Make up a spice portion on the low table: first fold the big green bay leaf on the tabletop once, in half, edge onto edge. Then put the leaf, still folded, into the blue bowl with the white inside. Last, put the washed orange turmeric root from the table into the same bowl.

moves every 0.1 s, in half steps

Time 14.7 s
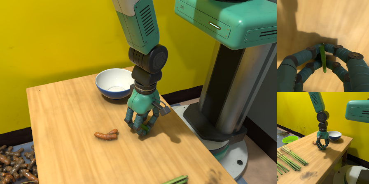C538 R508625368499600499427498432000t518493646i518509646m482508646r482492645e494489354

hold
hold
Rt500486501i500508501m500508500r500491501
hold
Rt500486501i500509501m500508500r500491501
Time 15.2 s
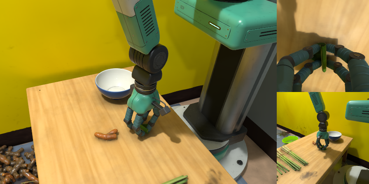C538 R508625367498600498427498432013t518485646i518514646m482513646r482488645e493489354

Ri500509500m500510501r500490501
R500502500i500507500r500492501
hold
hold
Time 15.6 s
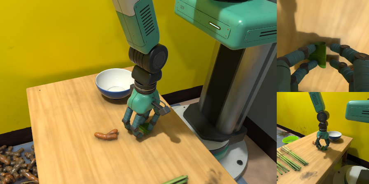C538 R508625367498600498427498432028t518479646i518522646m482522647r482480646e493489354

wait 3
Rt500507500i500492500m500492500r500506501
hold
hold
R498504499499500502500
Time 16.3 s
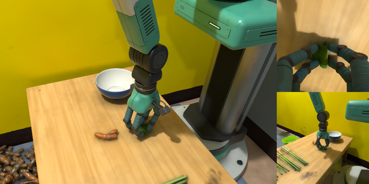C538 R508624368499600499426498432017t518484646i518517647m482517647r482484646e493489354

hold
hold
hold
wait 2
Rt500511499i500490498m500490498r500510498
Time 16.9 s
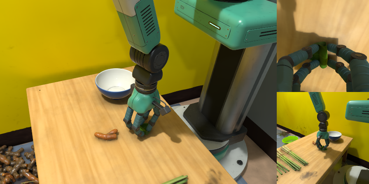C538 R508624368498600498427497432014t518485646i518515646m482516647r482485647e494489354

hold
Ri500491498m500490498r500510498
hold
hold
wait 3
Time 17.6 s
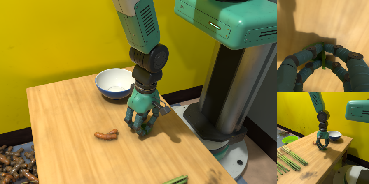C538 R508624368498600498427497432000t518493646i518509646m482508646r482491646e493489354

hold
Rt500488500i500508500m500508500r500492500
hold
Rt500486501i500509501m500508501
Rt500490501i500509501m500510501r500490501
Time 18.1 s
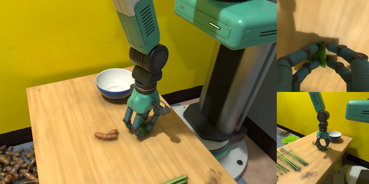C538 R507625367498600498427497432018t518483646i518517646m482516646r482485646e493489354

Ri500507501
hold
hold
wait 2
R502492501
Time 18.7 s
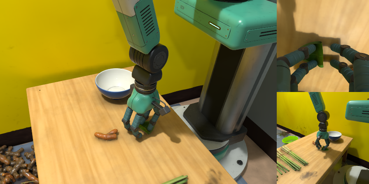C538 R507625367498600498427497432028t518479646i518523647m482523647r482480646e493489354

R500482500
R499474497
R497470497
R499470497
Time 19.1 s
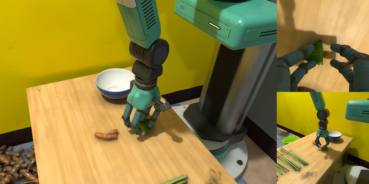C538 R507620367498600498427497432030t518477646i518523647m482523647r482478646e494485355

R498474499
R498484499
R498492499
hold
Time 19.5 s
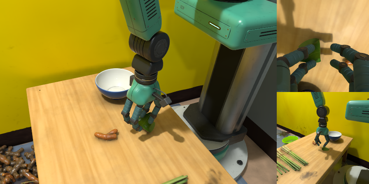C538 R507617367498600498427497432030t518477646i518523647m482523647r482478646e495480356

hold
hold
R499508502
R498514504
R500520506
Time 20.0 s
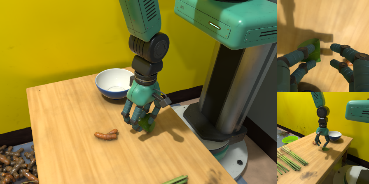C538 R507617367498600498427497432030t518477646i518523647m482523647r482478646e495482356

R502522505
R504522506
R506522507
R505518504
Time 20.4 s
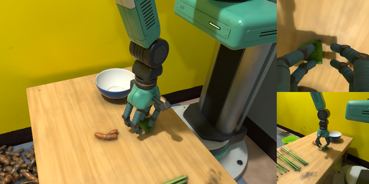C538 R508622368498600498427497432030t518477646i518523647m482523647r482478646e493487355

R505516504
R504512502
R501510503
R500506500
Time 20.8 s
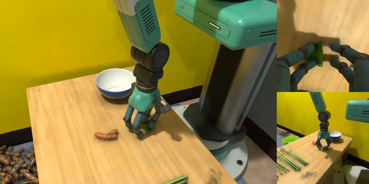C538 R508624369498600498427497432029t518478646i518523647m482523647r482478646e493490355

hold
hold
Rt500508501i500492500m500492500r500507501
hold
hold
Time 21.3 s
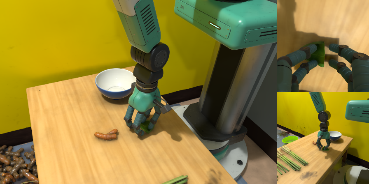C538 R508624369498600499427498432019t518483647i518518647m482518647r482482647e493489355

Rr500503500
hold
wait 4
Rt500510498i500490498m500490498r500510498
hold
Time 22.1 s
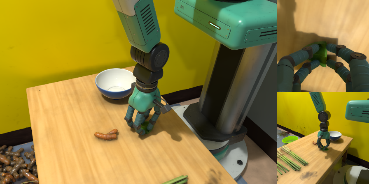C538 R508624369498600498427498432011t518487647i518514646m482513646r482487646e493490355

Ri500491498r500509498
hold
hold
hold
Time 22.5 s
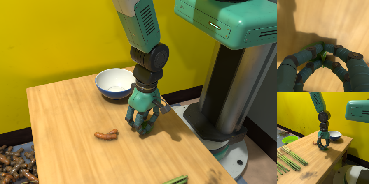C538 R508625369498600498427497432000t518493646i518510646m482508646r482492646e493490355

hold
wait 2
R500492500
R500480500
R500464500500498500500
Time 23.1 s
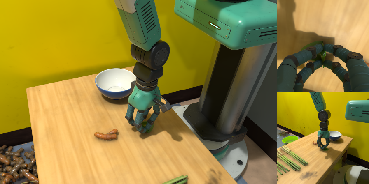C538 R508622369498600498427497432000t518493646i518509646m482508646r482492646e493488355

R500456500500494500500
R500456500500490500500
R500462500500488500500
R500476500
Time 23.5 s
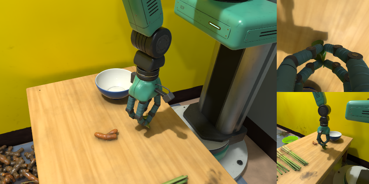C538 R508614369498600498431497428000t518493646i518509646m482508646r482492646e495479357

hold
R500498500
hold
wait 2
R491480516501488498500
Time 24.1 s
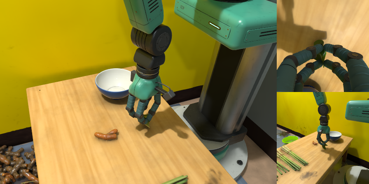C538 R508614369498600498431497427000t518493646i518509646m482508646r482492646e495478357

R484458534503476499500
R474436548502468501500
R473432556502464501500
R465436564500462500500
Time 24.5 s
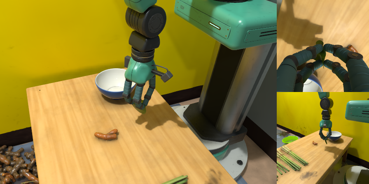C538 R504603377498600499446498416000t518493646i518509646m482508646r482492646e493467369

R465446570501462498500
R462464571503462499500
R463480569502460501500
R461494575502460501500
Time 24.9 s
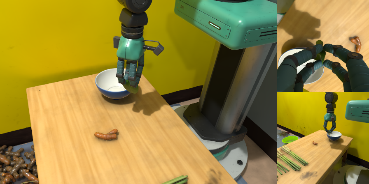C538 R497596390499600499469499405000t518493646i518509646m482508646r482492646e488458387

R458500582502460501500
R456504586503462499500
R457504584503462499500
R462504571502466501500
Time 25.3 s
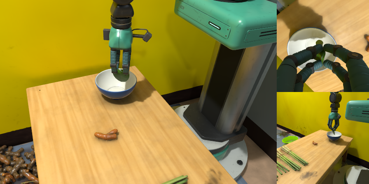C538 R489596406500600499494499400000t518493646i518509646m482508646r482492646e483458405

R470502557502472501500
R482502534502484501500
hold
hold
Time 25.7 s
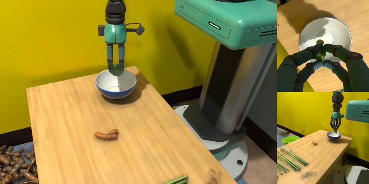C538 R485596414500600500507500400000t518493646i518509646m482508646r482492646e482458414

hold
hold
hold
R500520500
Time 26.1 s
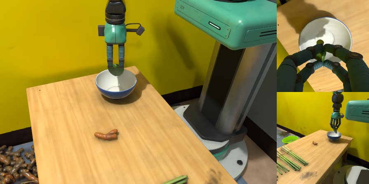C538 R485596414500600500507500400000t518493646i518509646m482508646r482492646e482458413

R499540502
R498556504
R498558504
R500560500
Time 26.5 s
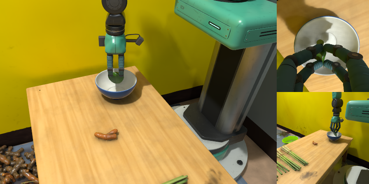C538 R485607414500600500507500400000t518493646i518509646m482508646r482492646e477467414

R500560496
R502560490
R502558486
R501548487
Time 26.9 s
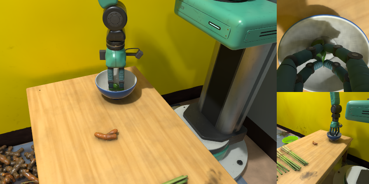C538 R485617413500600500507500400000t518493646i518509646m482508646r482492646e472480411

R499538491
R500522496
hold
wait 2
Rt500492501i500507500m500507500r500493501
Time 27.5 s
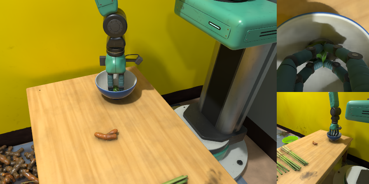C538 R485622412500600500507500400000t518493646i518509646m482508646r482492646e470485410

hold
Ri500508500m500508500
Ri500509500m500509500
Ri500510501m500510501
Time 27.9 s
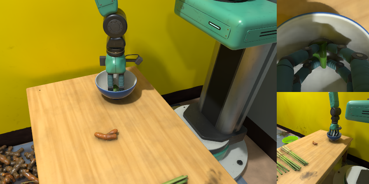C538 R485622412500600500507500400016t518485647i518517646m482516646r482486647e470485410

hold
hold
hold
hold
R500484494
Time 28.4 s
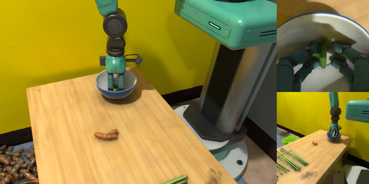C538 R485622412500600500507500400023t518485647i518524647m482524647r482485647e470485410

R500468489
R500446489
R500436494
R501432498
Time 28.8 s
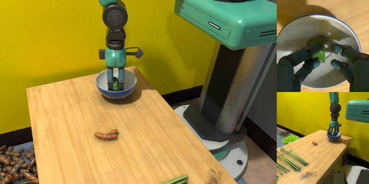C538 R485613410500600500507500400023t518485647i518525647m482524647r482485647e473475408

R500438500
R500458500
hold
hold
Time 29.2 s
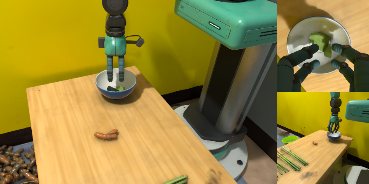C538 R485604410500600500507500400023t518485647i518525647m482524647r482485647e478466409

hold
hold
hold
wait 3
R497502464500498500500t500489500i500501500m500502500r500489500
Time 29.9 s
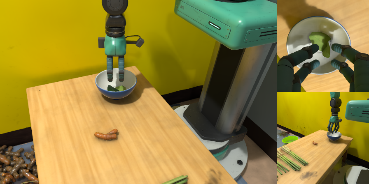C538 R485604410500600500507500400024t518485647i518525647m482524647r482485647e477466409

R495504429500496500500t500483500i500507500m500508500r500483500
R493506396500494500500
R493506387500496500500i500506500
R493506380500494500500
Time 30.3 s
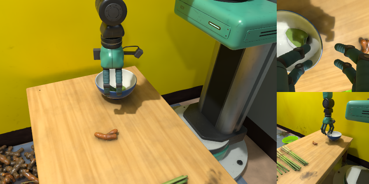C538 R484605390500600501510501401047t518469647i518531647m482531647r482469647e481467392

R492504378500494500500
R490504381498494499500r500499500
R491504384498494499500
R494506400
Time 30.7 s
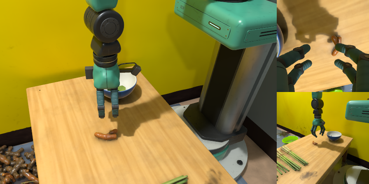C538 R482606370500600500514500401048t518468647i518532647m482532647r482468647e489468373

R494504420499496502500
R496502451
hold
R500500496500500500500
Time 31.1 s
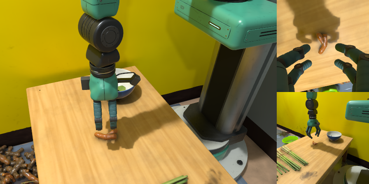C538 R482607359500600500516500401048t518468647i518532647m482532647r482468647e492469366

hold
hold
hold
R499526502500502500500
R499552502500504500500
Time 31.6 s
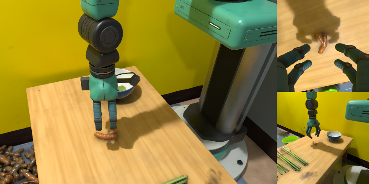C538 R482608359500600500515500401048t518468647i518532647m482532647r482468647e492471366

R497572501500506500500
R499570502
R500558500
R500546500
